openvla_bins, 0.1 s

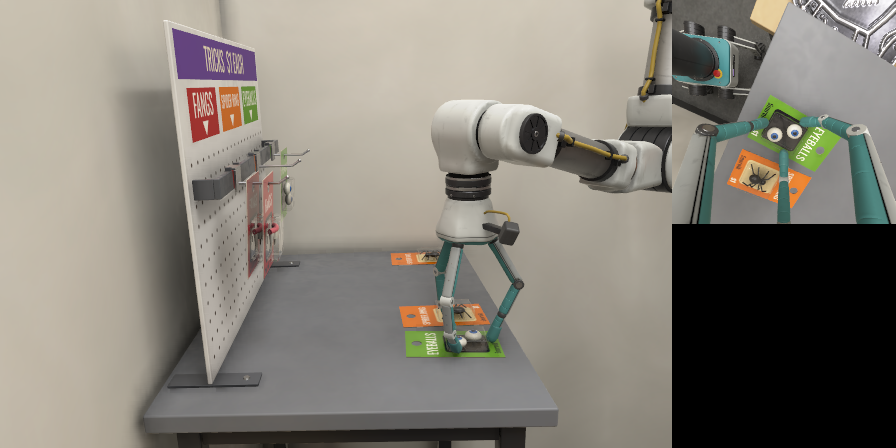R 187 159 772, 5 97 25, -99 2 11, 55, tips 0 -33 199, 30 17 200, -30 17 200. Base. Camera 1192, -5 -97 -25

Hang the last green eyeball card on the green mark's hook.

128 128 128 128 128 128 57 128 128 128 128 128 128 128 128 128 128 128 128
